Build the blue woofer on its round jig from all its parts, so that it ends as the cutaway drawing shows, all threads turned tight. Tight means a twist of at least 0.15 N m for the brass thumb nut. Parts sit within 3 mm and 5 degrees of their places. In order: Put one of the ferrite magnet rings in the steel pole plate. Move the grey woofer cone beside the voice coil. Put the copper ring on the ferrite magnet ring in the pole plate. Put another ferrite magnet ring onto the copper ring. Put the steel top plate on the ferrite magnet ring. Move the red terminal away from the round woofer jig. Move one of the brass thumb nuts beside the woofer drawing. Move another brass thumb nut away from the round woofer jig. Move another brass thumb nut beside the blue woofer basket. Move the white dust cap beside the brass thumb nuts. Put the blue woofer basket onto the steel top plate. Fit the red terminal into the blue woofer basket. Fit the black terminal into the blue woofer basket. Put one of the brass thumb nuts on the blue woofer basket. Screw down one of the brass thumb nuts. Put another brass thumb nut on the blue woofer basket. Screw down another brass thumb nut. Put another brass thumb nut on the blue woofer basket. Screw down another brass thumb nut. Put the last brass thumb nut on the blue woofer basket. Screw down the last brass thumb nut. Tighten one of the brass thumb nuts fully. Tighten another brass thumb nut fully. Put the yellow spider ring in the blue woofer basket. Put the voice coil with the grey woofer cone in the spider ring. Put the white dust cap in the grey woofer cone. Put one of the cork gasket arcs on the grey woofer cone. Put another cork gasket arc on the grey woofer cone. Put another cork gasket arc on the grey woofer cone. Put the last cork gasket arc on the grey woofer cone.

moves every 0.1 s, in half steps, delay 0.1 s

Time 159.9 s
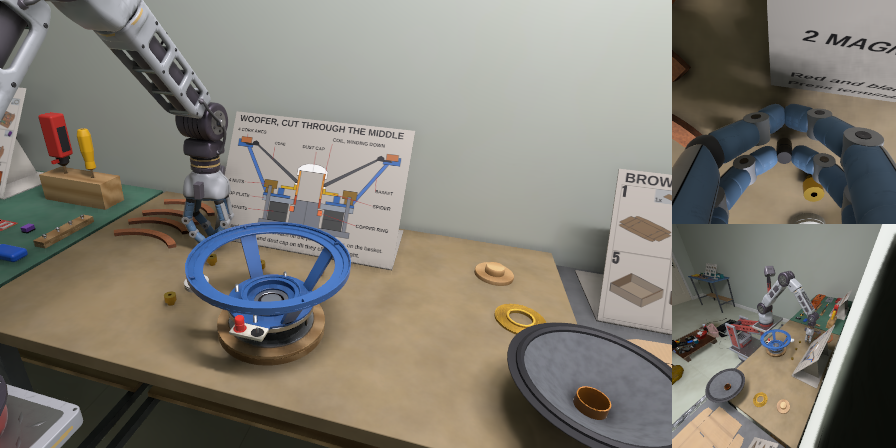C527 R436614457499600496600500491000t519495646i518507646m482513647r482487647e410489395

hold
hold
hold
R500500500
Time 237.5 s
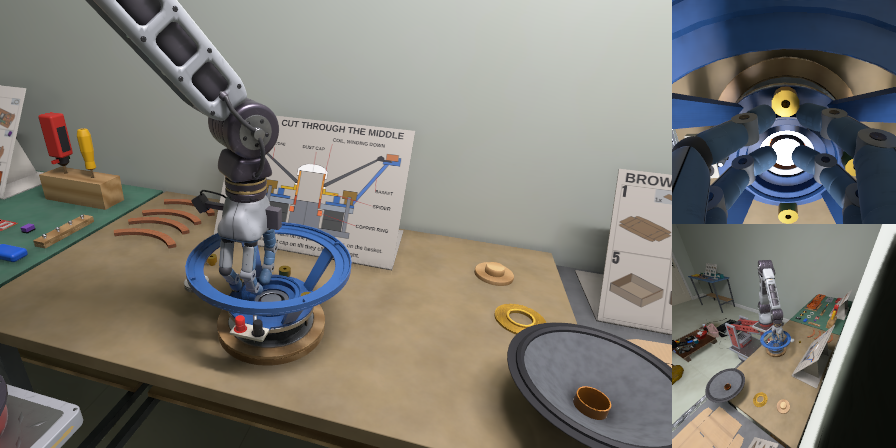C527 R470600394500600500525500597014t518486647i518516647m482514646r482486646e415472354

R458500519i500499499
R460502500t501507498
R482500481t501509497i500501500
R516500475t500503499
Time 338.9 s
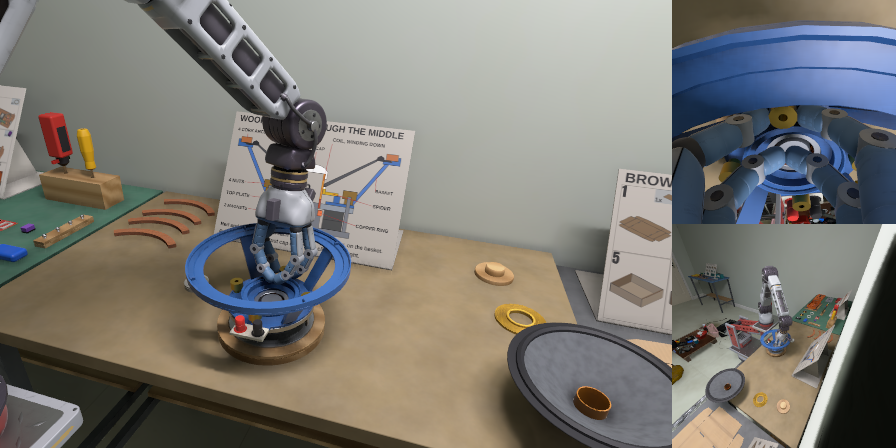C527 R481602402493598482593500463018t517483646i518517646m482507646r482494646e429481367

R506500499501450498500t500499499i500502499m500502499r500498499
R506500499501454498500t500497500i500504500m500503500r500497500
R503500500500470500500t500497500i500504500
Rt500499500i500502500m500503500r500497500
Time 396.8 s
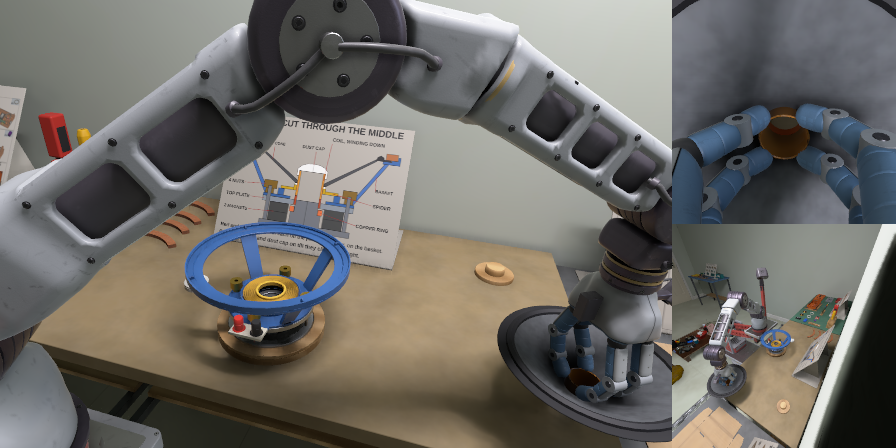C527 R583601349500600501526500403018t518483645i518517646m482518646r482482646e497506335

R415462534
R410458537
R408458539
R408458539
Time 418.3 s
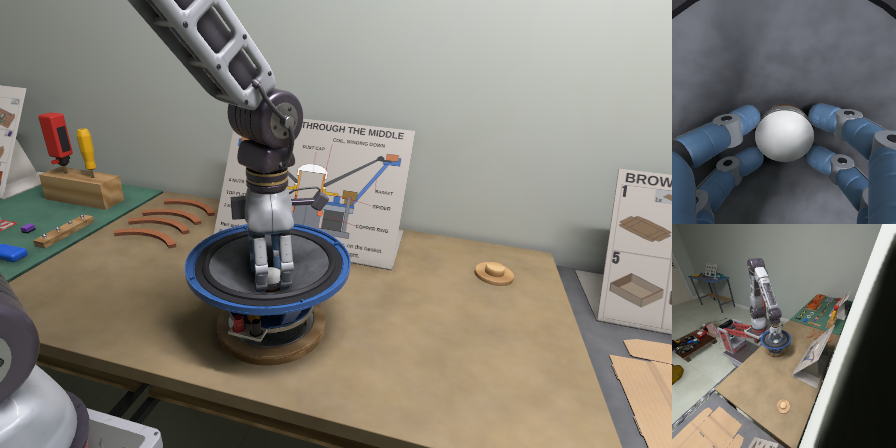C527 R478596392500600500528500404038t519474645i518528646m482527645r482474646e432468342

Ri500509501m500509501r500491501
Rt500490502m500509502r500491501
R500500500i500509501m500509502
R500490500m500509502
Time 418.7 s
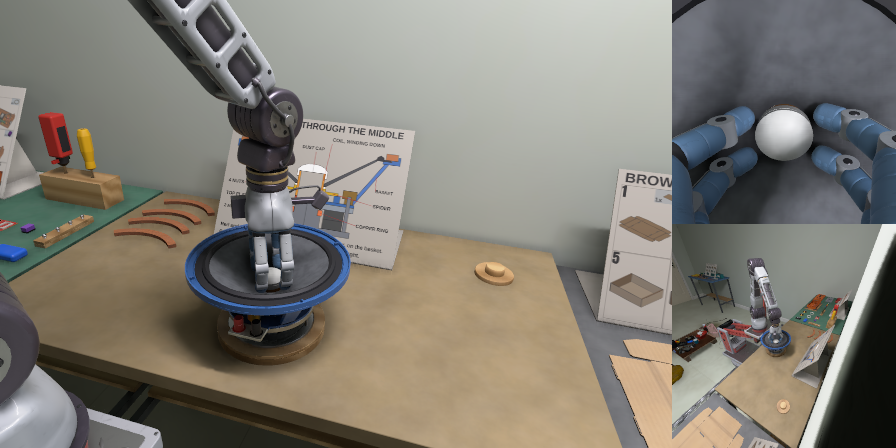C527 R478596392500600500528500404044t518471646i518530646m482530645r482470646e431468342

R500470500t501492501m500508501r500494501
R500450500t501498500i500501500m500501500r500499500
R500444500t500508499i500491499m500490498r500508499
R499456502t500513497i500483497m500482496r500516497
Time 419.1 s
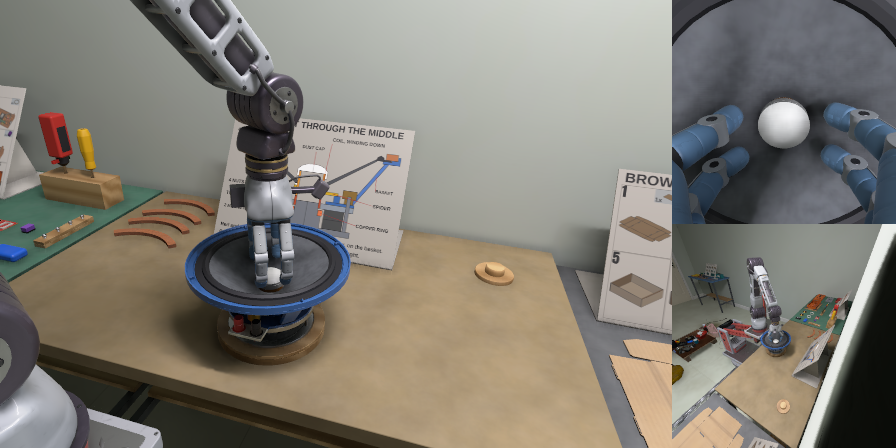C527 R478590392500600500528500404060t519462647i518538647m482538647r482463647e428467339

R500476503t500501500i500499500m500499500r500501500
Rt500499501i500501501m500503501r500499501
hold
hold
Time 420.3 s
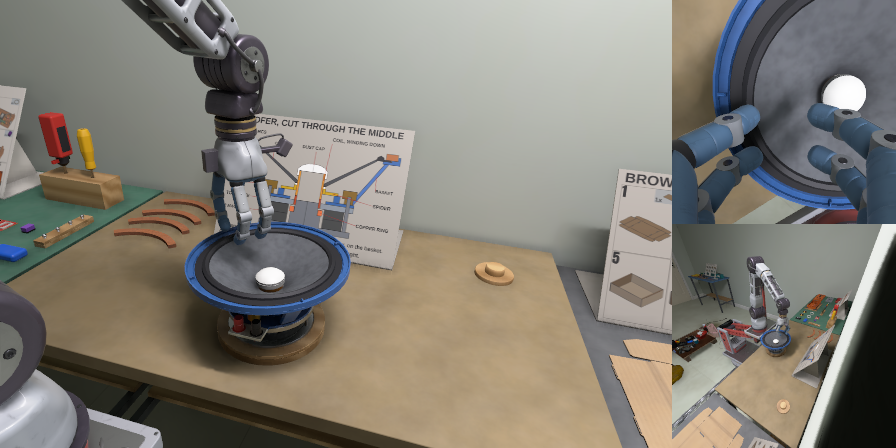C527 R465581404501600500563499422034t519475647i518525646m482526646r482475646e423466338

R419502575500434500500m500500501
R411508583499426502500
R408522583500424503500
R411534583502424501500
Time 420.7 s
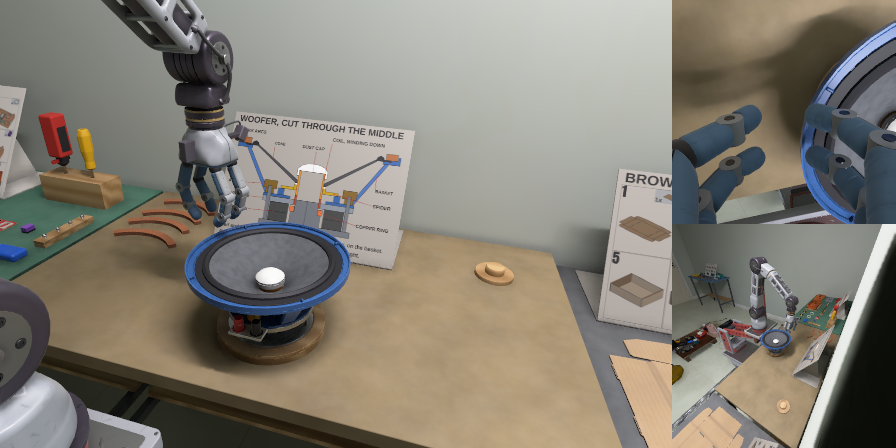C527 R449582418501600499591499458031t519476647i518524646m482525647r482476646e421467345

R411542583502426501500
R412544584500426503500
R413546583500426503500
R413546583502426501500
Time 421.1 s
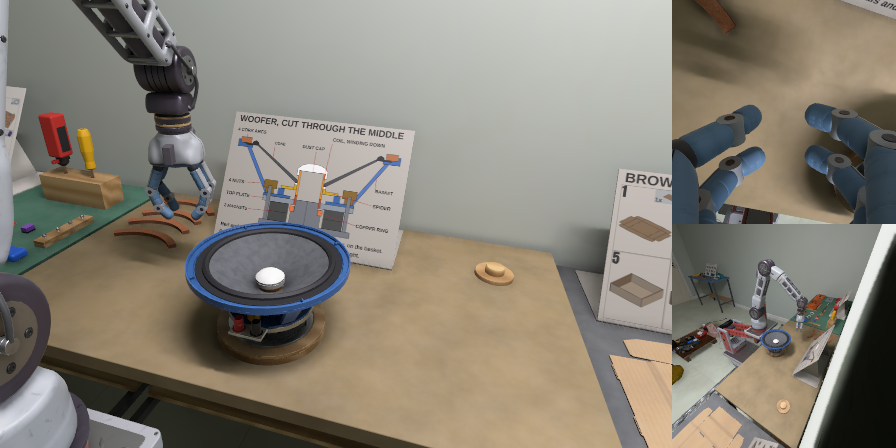C527 R430589436501600499599499511031t519476647i518524646m482524647r482476646e419471360

R412546581502426501500
R412544581502426501500
R413544583502426501500
R413544583502428501500
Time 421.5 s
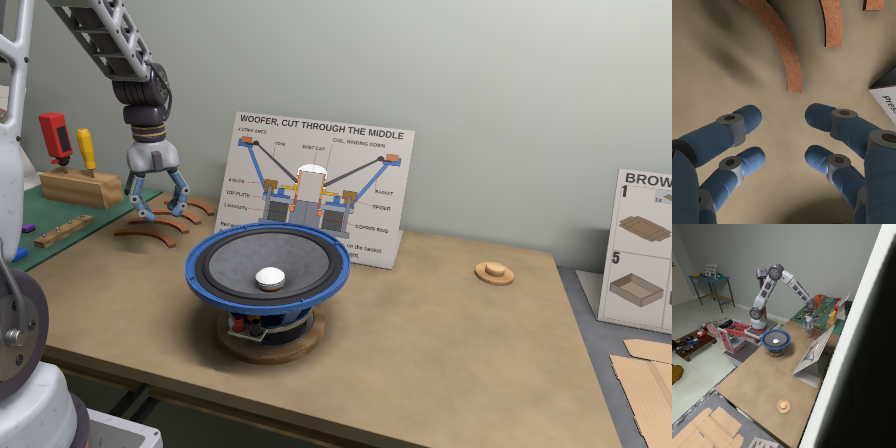C527 R411599452501600500580499560031t519476647i518524646m482524647r482476646e412479377

R418542576500432503500
R429540565500440503500
R455538544502460501500
R476534522502480501500
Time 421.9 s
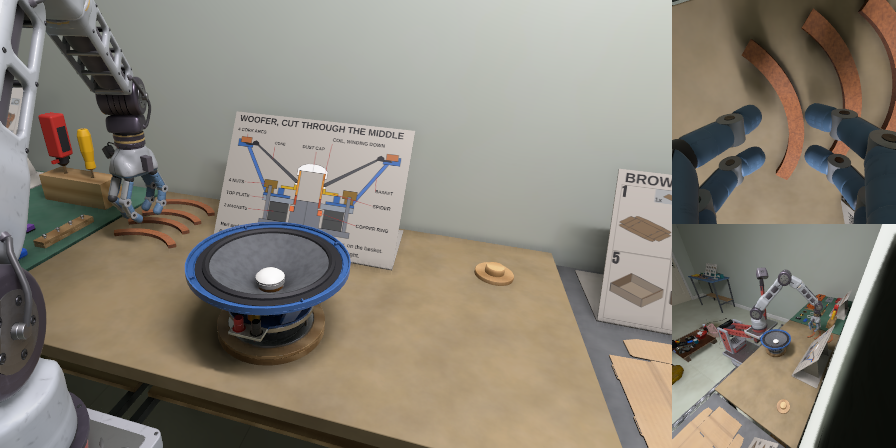C527 R394607468500600499542500591031t519476647i518524646m482524647r482476646e404490392

R491520508
hold
hold
hold
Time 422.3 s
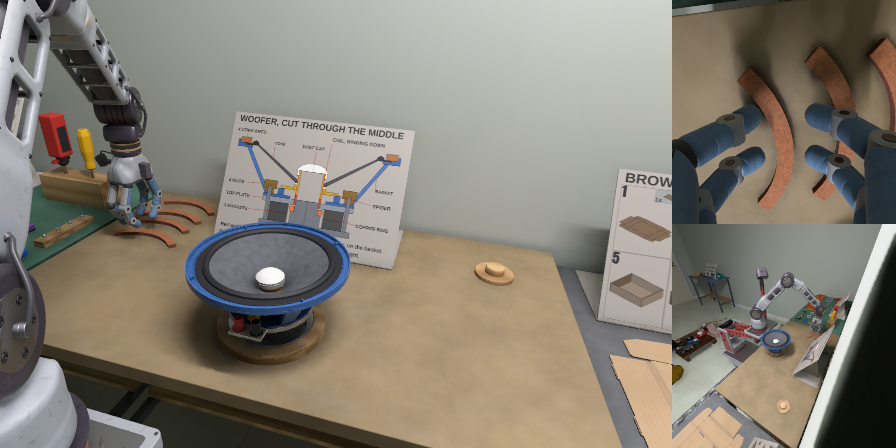C527 R391612471500600500534500594031t519476647i518524646m482524647r482476646e402494396

R515502494500498500500
R528508489500496500500
R537516488500494500500
R534522488500494500500
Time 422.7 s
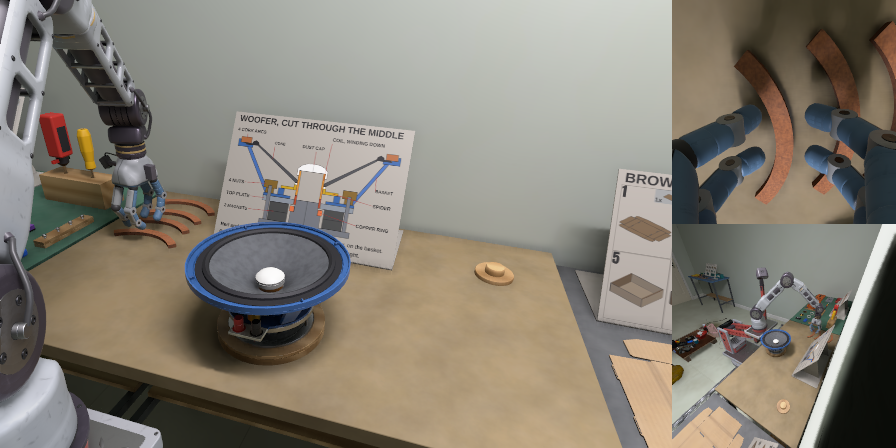C527 R395613470500600500532500595031t519476647i518524646m482524647r482476646e404493395

R522526491
R508524496
R500516500
hold
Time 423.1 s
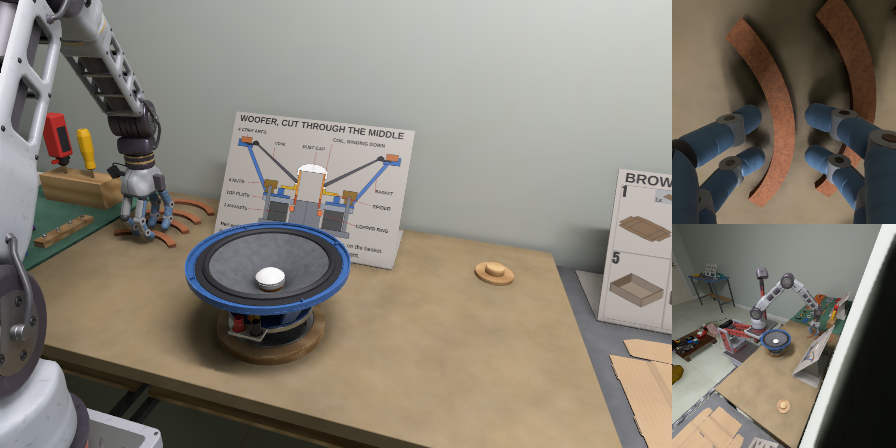C527 R398618468500600500530500595031t519476647i518524646m482524647r482476646e406494396

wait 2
Rt500503500i500497500m500496500r500503500
Rt500505500i500496500m500495500r500504500
Rt500505500i500496500m500494500r500504500
Rt500505500i500496500m500494500r500504500
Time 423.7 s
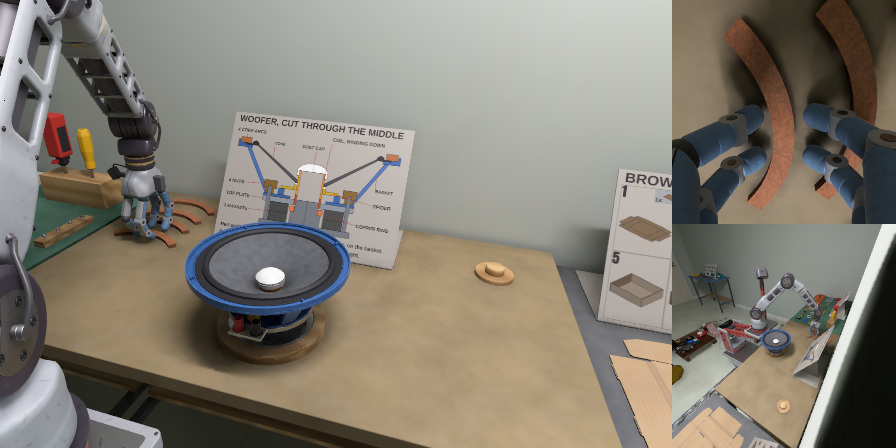C527 R398618468500600500530500595027t519479647i518522646m482522647r482478646e406494397

Rt500505500i500496500m500494500r500504500
Rt500505500i500496500m500494500r500504500
Rt500505500i500496500m500494500r500504500
Rt500505500i500496500m500494500r500504500
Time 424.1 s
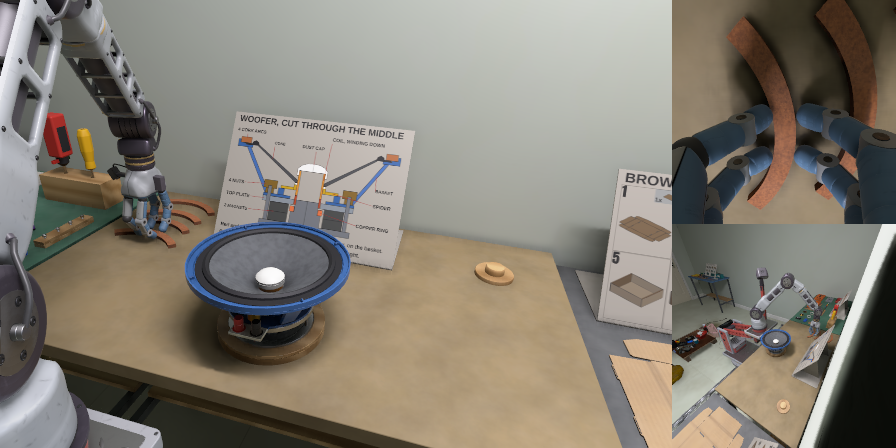C527 R398618468500600500530500595016t519485647i518517646m482515647r482483646e406494397

Rt500505500i500496500m500499499r500504500
Rt500501500i500499500m500498499r500501500
Rt500504498i500495498m500492497r500505498
Rt500506497i500491496m500488496r500508497
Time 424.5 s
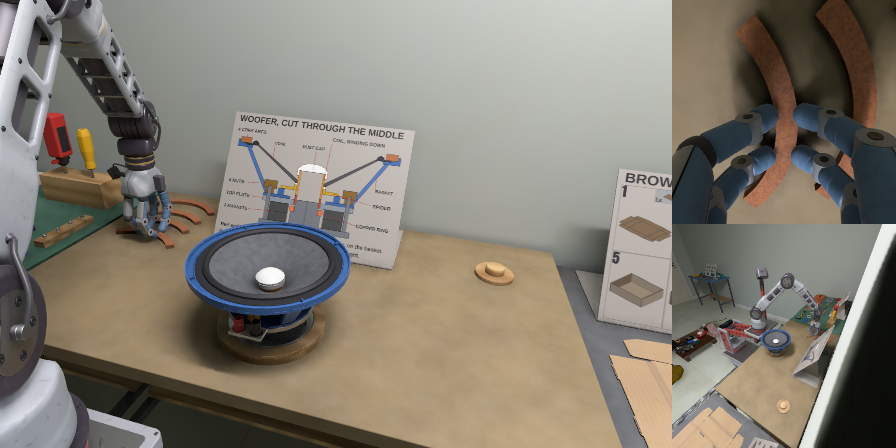C527 R398618468500600500530500595010t519489647i518515647m482513647r482485647e406494397

Rm500490496
Ri500494498m500492497
Rt500503499i500494498m500491497r500508497
Rt500504498i500492497m500490495r500510496
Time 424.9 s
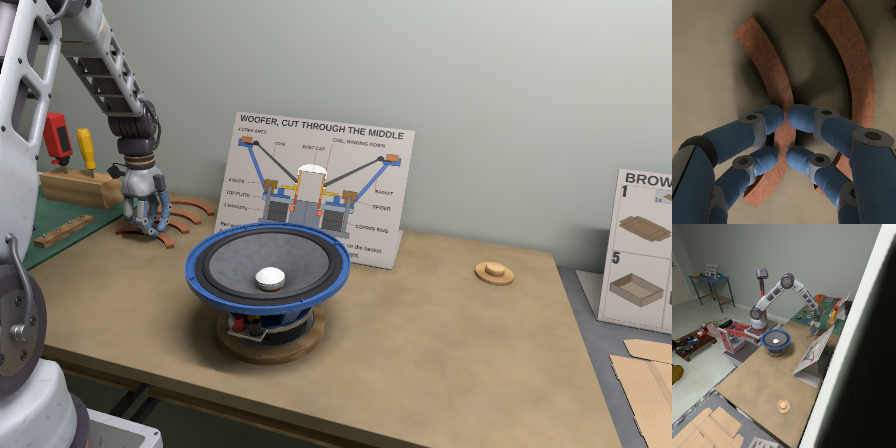C527 R398618468500600500530500595002t519493645i518510645m482509646r482487646e406494397

Rt500505498i500491497m500488495r500511496
Ri500490496r500512495
hold
R500498500
R501488498
R500478500
R500470500
R500474500
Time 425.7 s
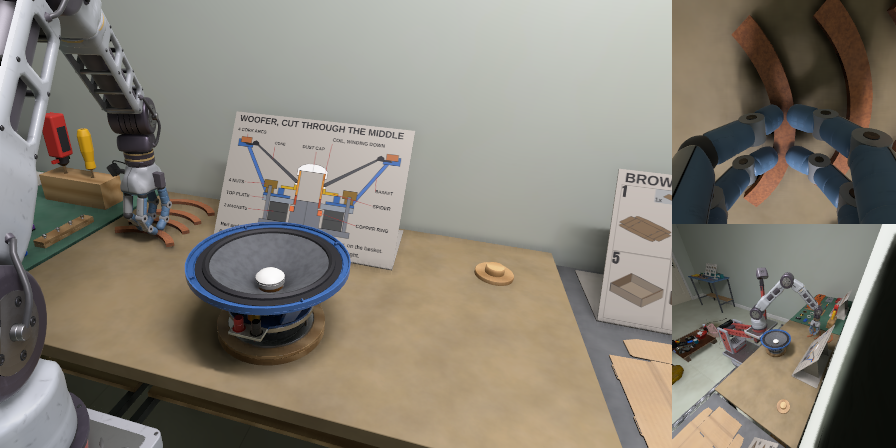C527 R399616468500600500530500595002t518492645i518510645m482509646r482487646e406493396

hold
hold
hold
R509492494
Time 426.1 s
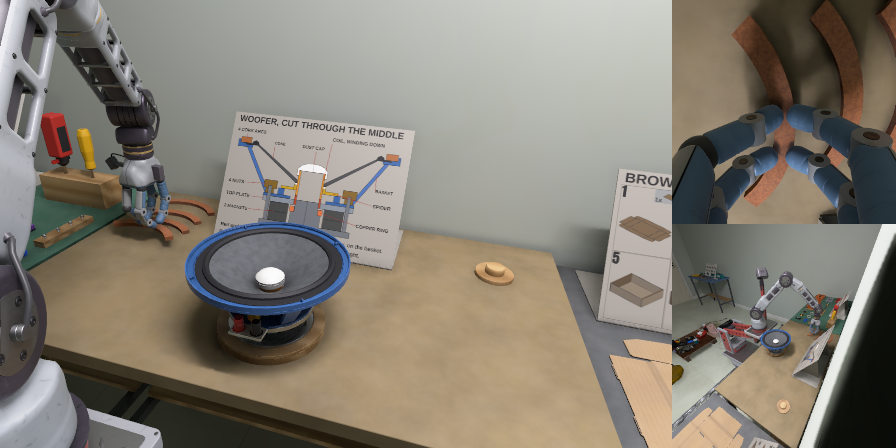C527 R399612468500600500530500595002t518492645i518510645m482509646r482487646e406492394

R525484486
R550468473500498500500
R572456464
R588446453500496500500
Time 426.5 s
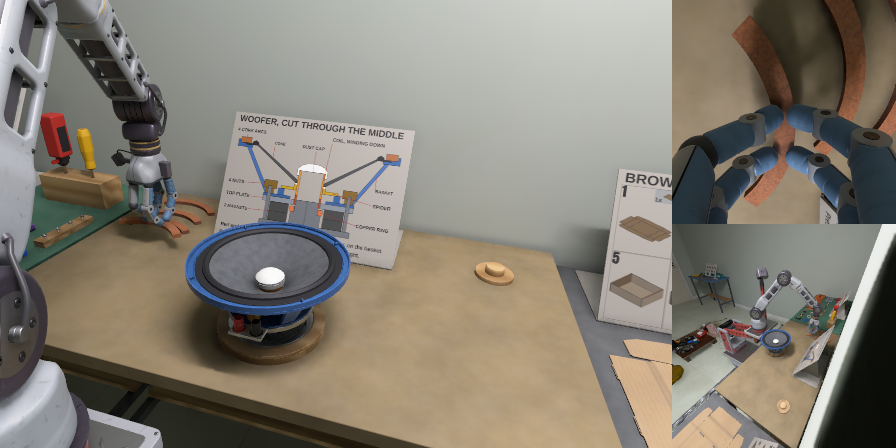C527 R406608464500600500529500596002t518492645i518510645m482508646r482487646e409489391

R596446449500496500500
R600444447500496500500
R599444447
R600444447498498499500
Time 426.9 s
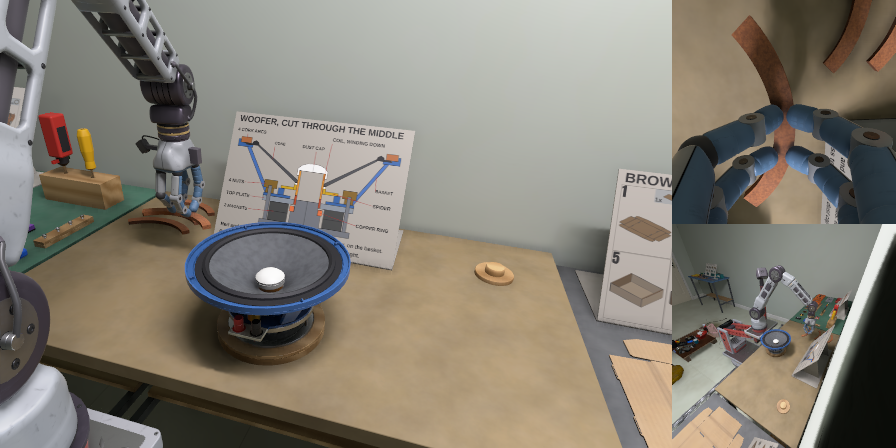C527 R426596454499600501527499596002t518492645i518510645m482508646r482487646e418480379

R600444447498496499500
R600444450
R600446447498496499500
R602458447
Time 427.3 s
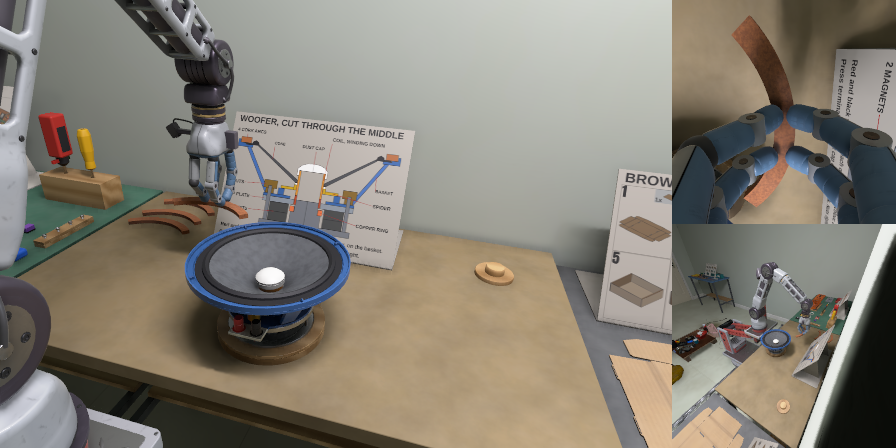C527 R447584443499600501525500597002t518492645i518510645m482508646r482487646e425474366

R606470445498496499500
R609484444
R608492443500496500500
R596498449
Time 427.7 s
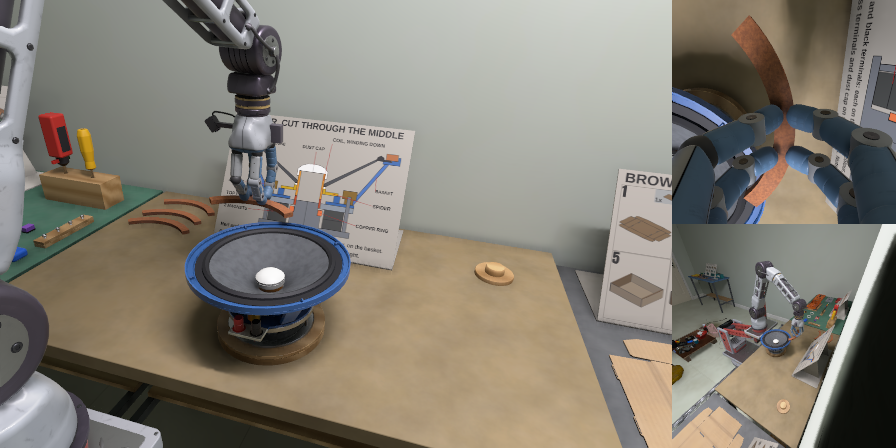C527 R469579432499600500522500597002t518492645i518510645m482508646r482487646e430472358

R577500457
R549510474498498499500
R524520488
R508516496
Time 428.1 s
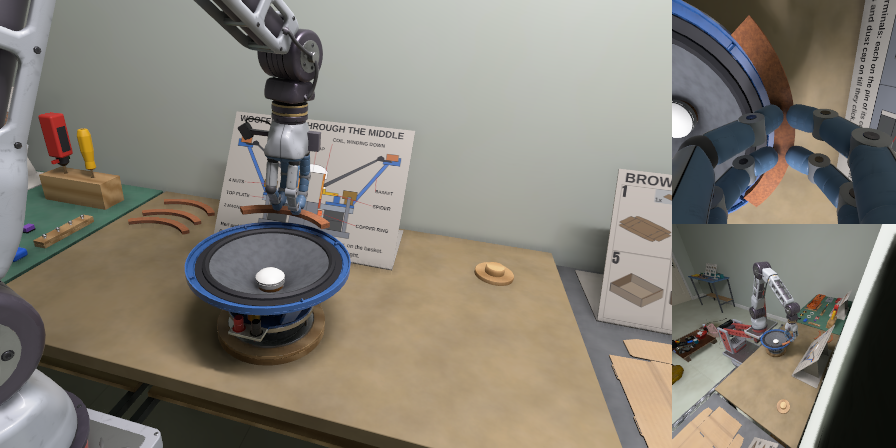C527 R483580424499600500520500598002t518492645i518510645m482508646r482487646e436472356

R501506498
hold
hold
hold
R503500492
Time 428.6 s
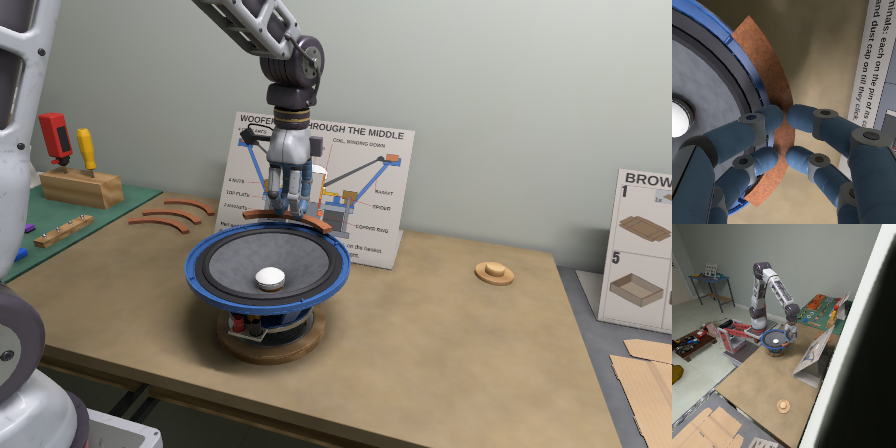C527 R484582424499600500520500598002t518492645i518510645m482508646r482487646e437473357

R508502486501502498500
R511502478
R512502477500502500500
R510508483
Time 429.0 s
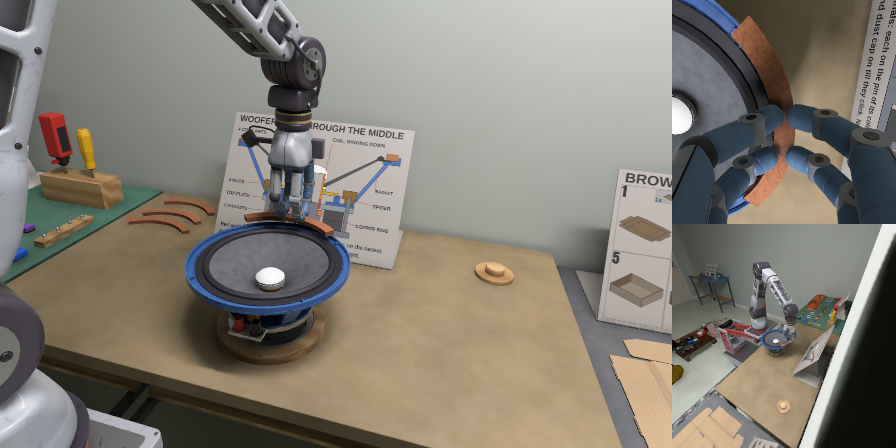C527 R485582422500600500521500598002t518492645i518510645m482508646r482487646e437472355

R503514492
R500516500
R500514500498500499500
hold
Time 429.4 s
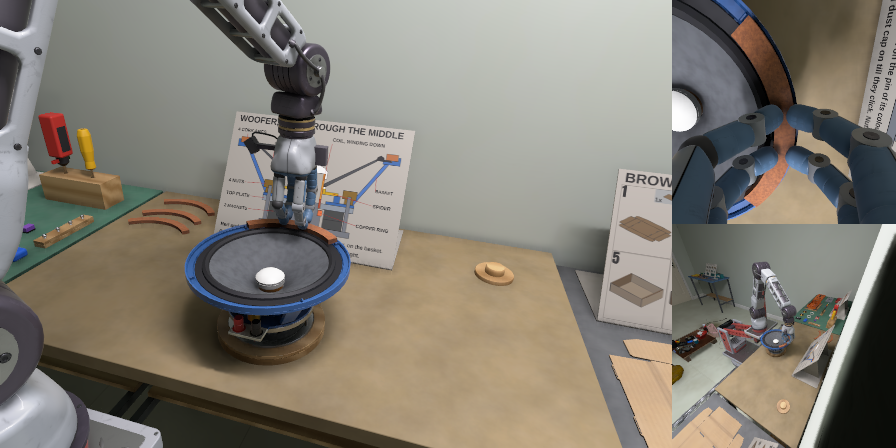C527 R486584419500600500522500598002t518492645i518510645m482508646r482487646e438472355

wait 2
Rt500504498i500493497m500490495r500510496
Rt500496499i500501499m500500498r500502498
Rt500487501i500511501m500511500r500492500
Rt500484502i500514502m500515501r500489501
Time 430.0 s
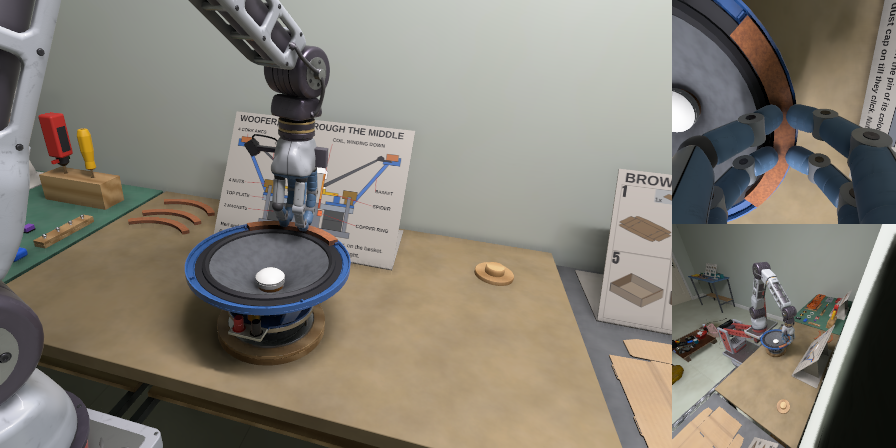C527 R486585419500600499522500598002t518492645i518510645m482509646r482487646e438473356

Rm500514502r500488502
Rr500494501
Rm500503500
Rr500497501
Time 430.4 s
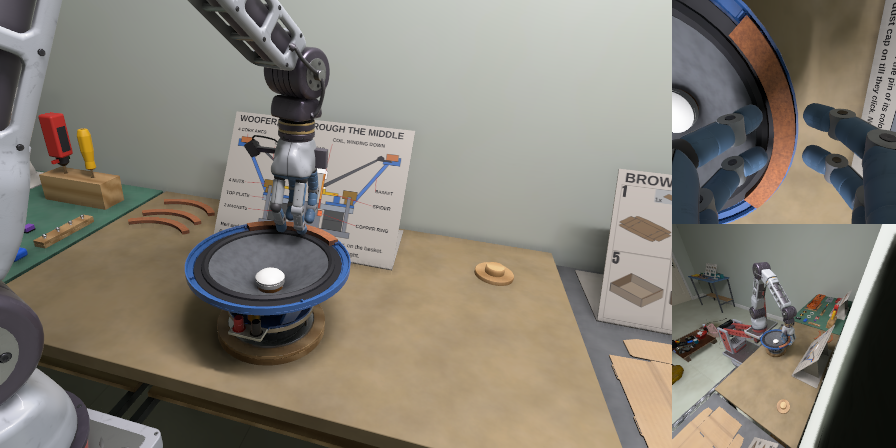C527 R486585419500600499522501598031t518476647i518523647m482523647r482478646e438473356

R500498500
R500494500r500497501
R500482500r500498500
R499464502r500500499
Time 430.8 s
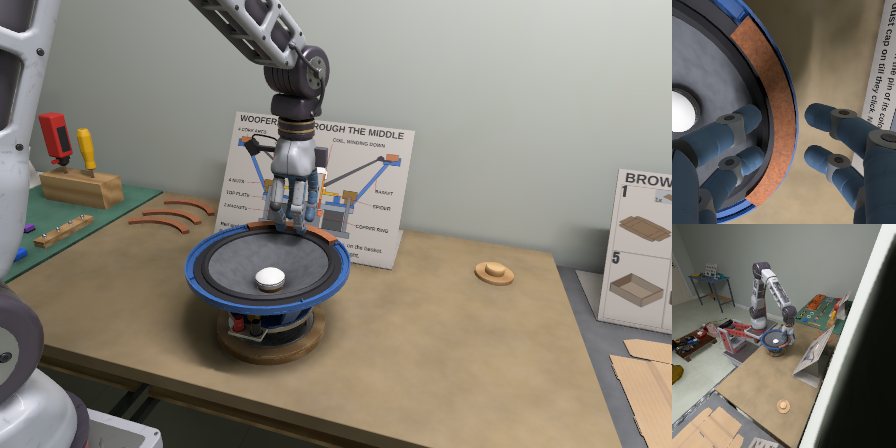C527 R486584419500600499522501598032t518476647i518524647m482524647r482475647e438472356

R487462510r500501500
R468476523500502500500r500501500
R444494541
R422506557
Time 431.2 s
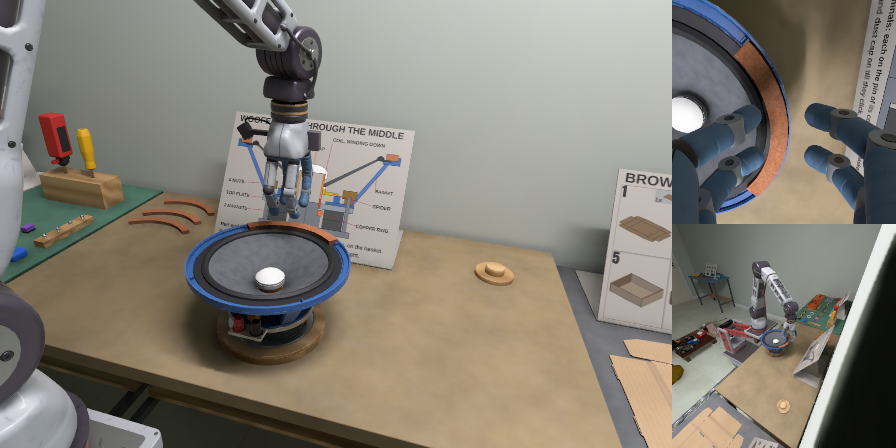C527 R482578422500600499523501597032t518476647i518524647m482524647r482476647e435471354

R410516567500502500500
R405520571
R403520570502502501500
R403522570
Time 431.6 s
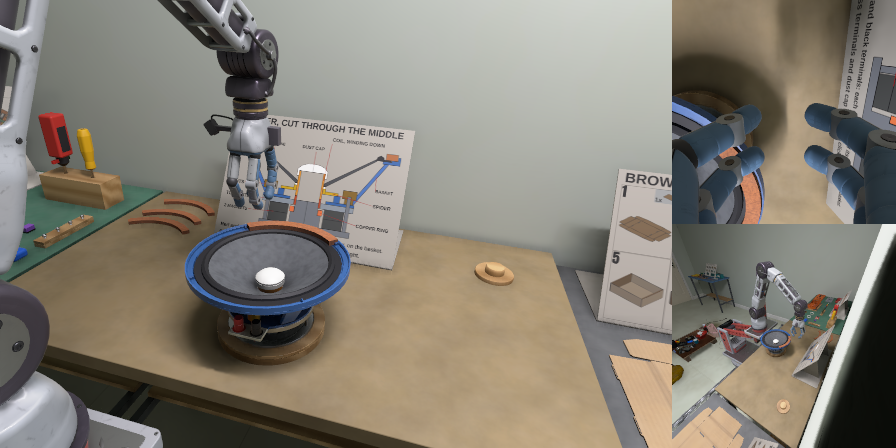C527 R463581436501600499524501597032t518476647i518524647m482524647r482476647e430472360

R404526568502502501500
R406528569
R406530569502502501500
R406532569
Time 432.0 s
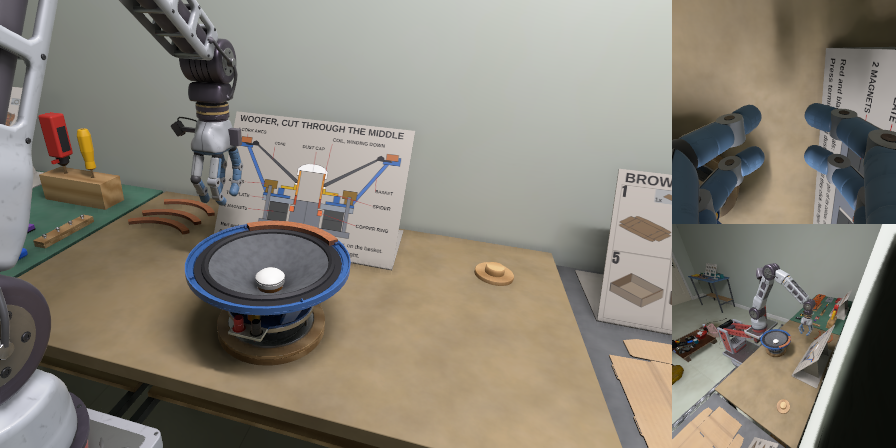C527 R443587450501600500525500597032t518476647i518524647m482524647r482476647e425476370

R407534568500502500500
R407536568500502500500
R407538568502502501500
R408540566502502501500
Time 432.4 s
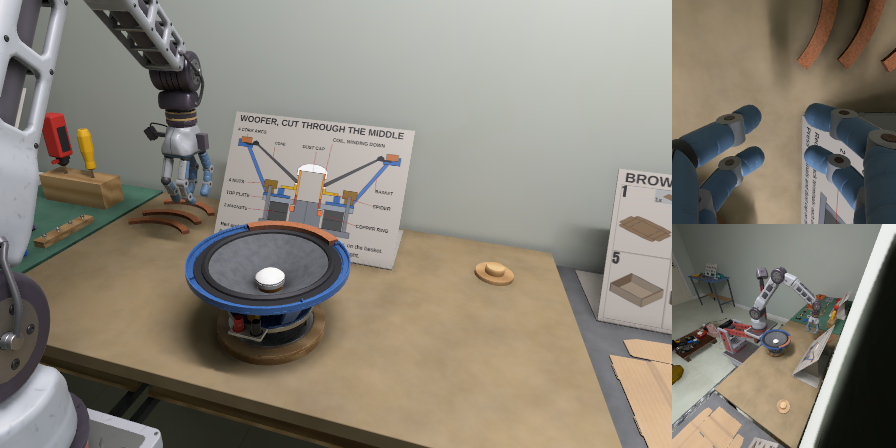C527 R423594465501600499526500597032t518476647i518524647m482524647r482476647e418482382

R409544565
R408546566502502501500
R412544564
R419544559
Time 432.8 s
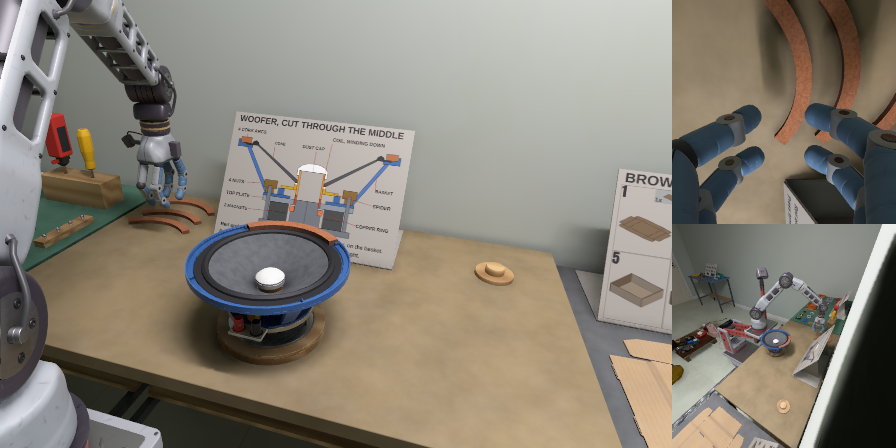C527 R404603478501600500528500596032t518476647i518524647m482524647r482476647e410492395

R438542546
R464538528
R486526512
R496512502500502500500
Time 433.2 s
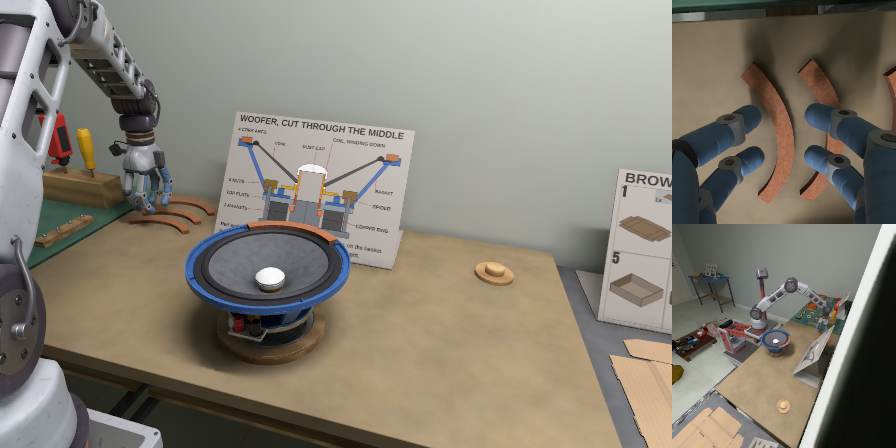C527 R393611486500600500528500596032t518476647i518524647m482524647r482476647e403502404

hold
R500500500
hold
R507502498502498501500
R522504494
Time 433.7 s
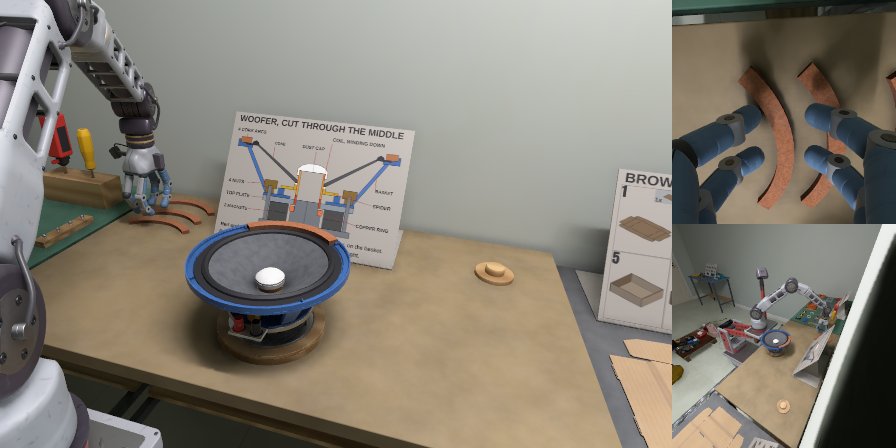C527 R392612486500600500528500596032t518476647i518524647m482524647r482476647e403503405

R533510490500496500500
R538520489500496500500
R529526492500496500500
R515526496
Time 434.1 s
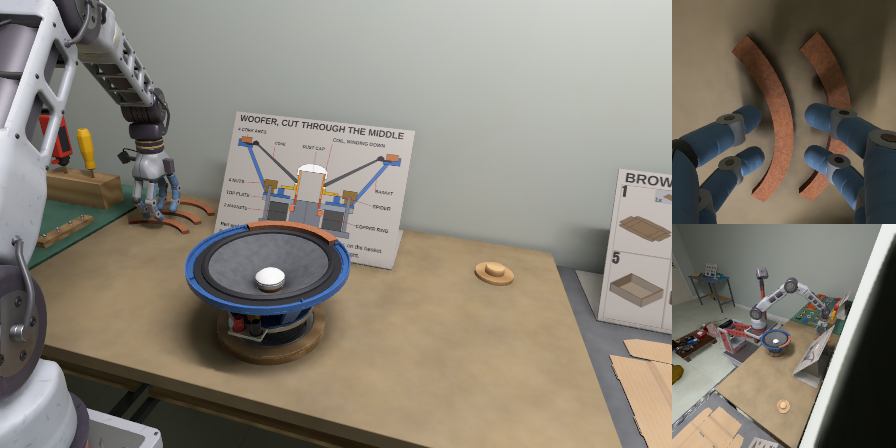C527 R399615485500600501526499597032t518476647i518524647m482524647r482476647e406502404

R503520500
hold
hold
hold
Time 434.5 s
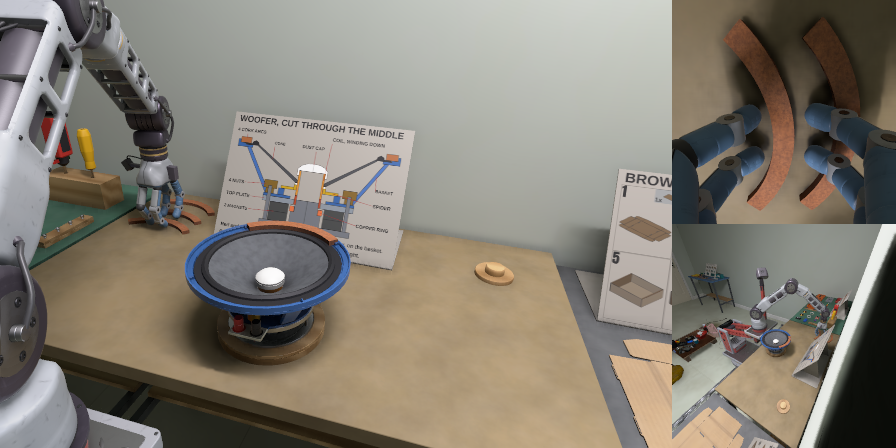C527 R400618484500600500525500597032t518476647i518524647m482524647r482476647e406504406

Rt500504500i500496500m500497500r500504500
Rt500506500i500495500m500495500r500505500
Rt500506500i500495500m500495500r500505500
Rt500506500i500495500m500495500r500505500
Rt500506500i500495500m500495500r500505500
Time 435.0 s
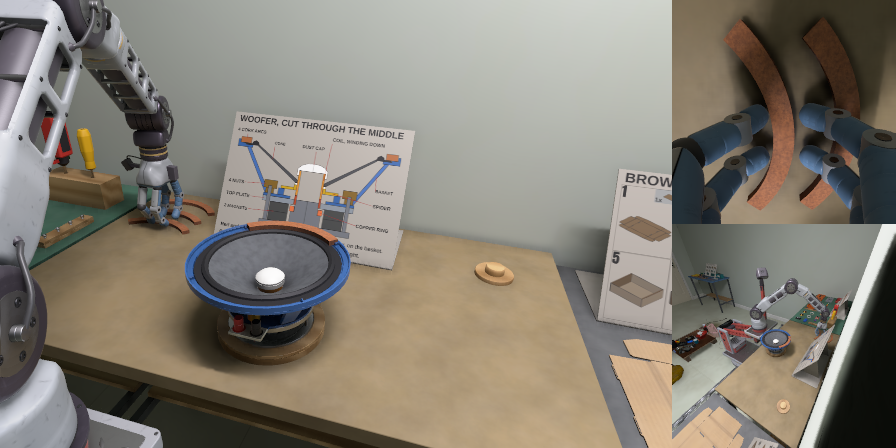C527 R400618484500600500525500597021t518482647i518519647m482519647r482480647e406504406

Rt500506500i500495500m500495500r500505500
Rt500506500i500495500m500495500r500505500
Rt500503500i500494500m500495500r500505500
Rt500500499i500499499m500495500r500505500
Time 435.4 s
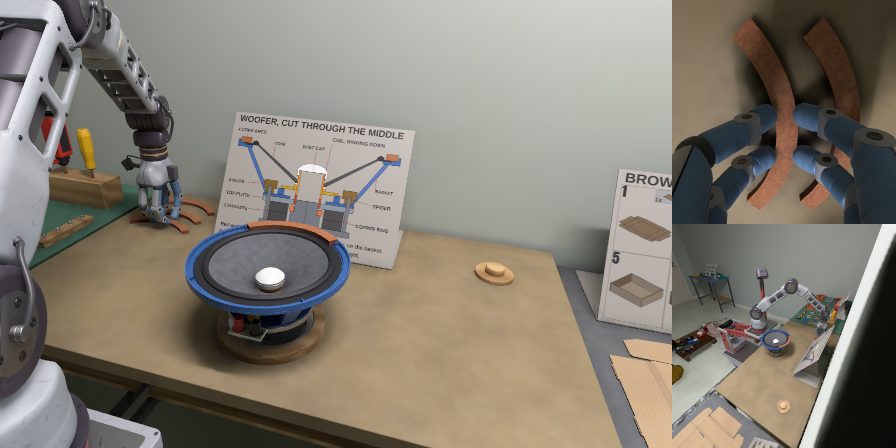C527 R400618484500600500525500597011t518488648i518515647m482514647r482486647e406504406

Rt500504498i500496498m500497499r500503499
Rt500508497i500491496m500493497r500508496
Ri500490497m500492496r500509496
Rt500506498i500491497
Rt500504498i500492497m500493497r500507497
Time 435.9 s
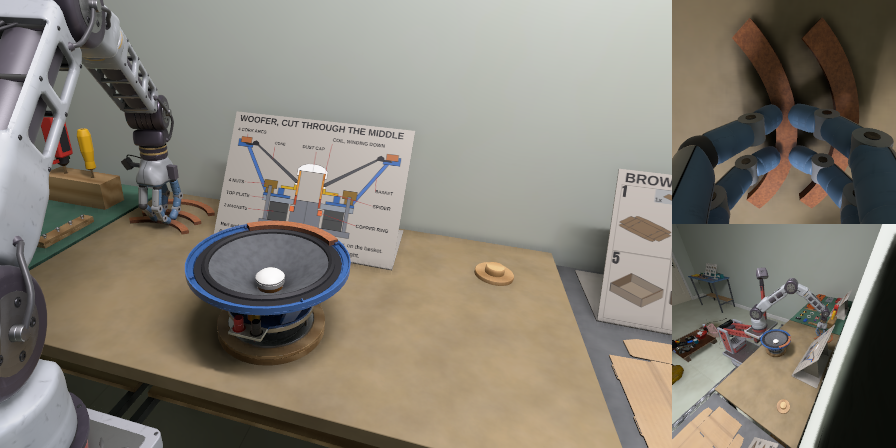C527 R400618484500600500525500597002t518493645i518511646m482511646r482489646e406504405

Rt500505498i500491497m500492497r500509497
Rt500506497i500490496m500491496r500510496
Rt500507497i500489495m500489495r500511495
hold
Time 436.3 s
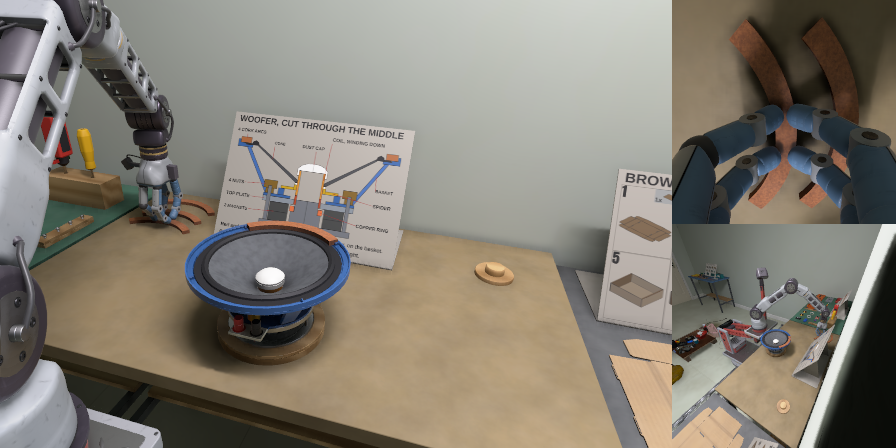C527 R400618484500600500525500597001t518493646i518510646m482510646r482490646e406504405

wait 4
R501502498
R501494498
R500482500
R499472502
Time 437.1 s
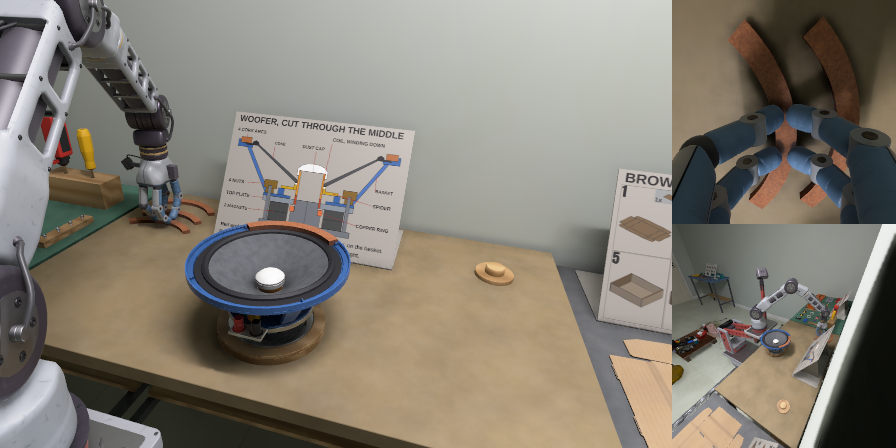C527 R400617484500600500525500597001t518493646i518510645m482510645r482490645e406503405

R499470502
R500482500
hold
hold
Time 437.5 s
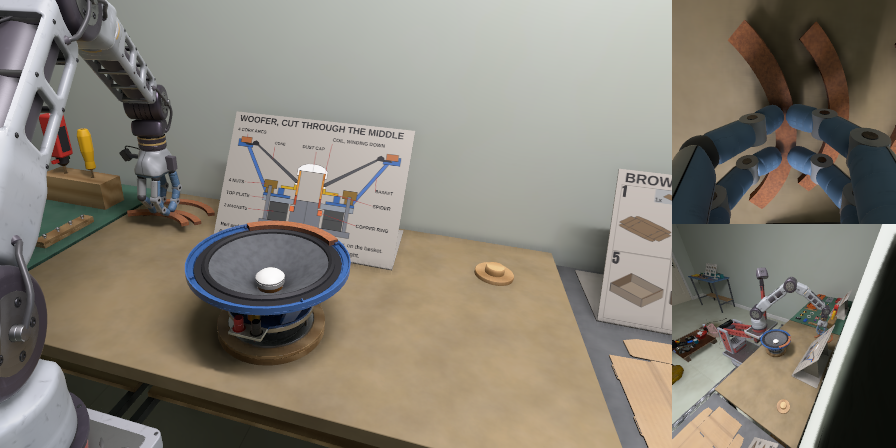C527 R400612484500600500525500597001t518493646i518510646m482510645r482490645e407501403

hold
R506492489500494500500
R515484474500486500500
R527468450502476501500
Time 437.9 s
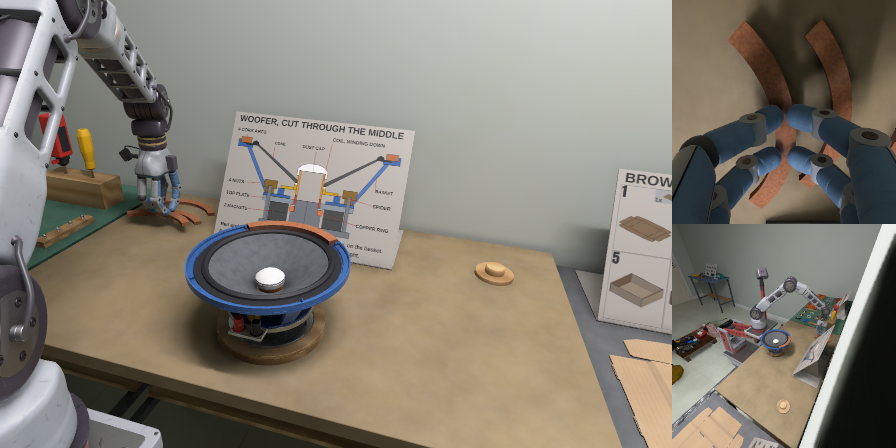C527 R401611483500600500522500597001t518492646i518510646m482510645r482490646e407501403

R537458428500464500500
R545446409500454500500
R551446401499450502500
R555446396499448502500
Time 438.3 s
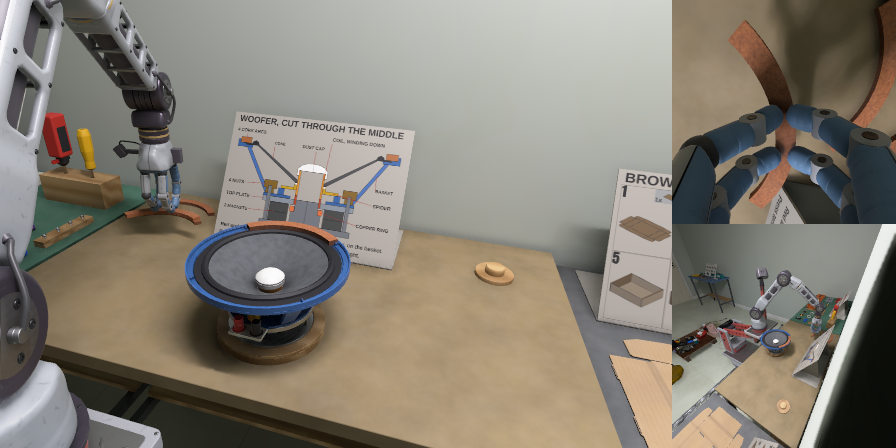C527 R409602467500600501495499600002t518492646i518510646m482510645r482489646e411489391

R555450396498446499500
R555452393498446499500
R556454392498446499500
R557456390497446500500
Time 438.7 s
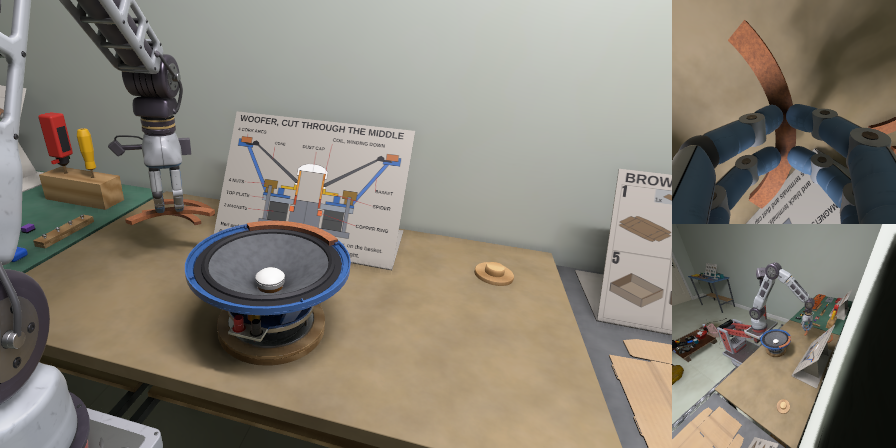C527 R421592445499600501458499591002t518492646i518510646m482510645r482489646e416476371

R556460392497444500500
R559464391500444500500
R560466390500444500500
R558468389498444499500
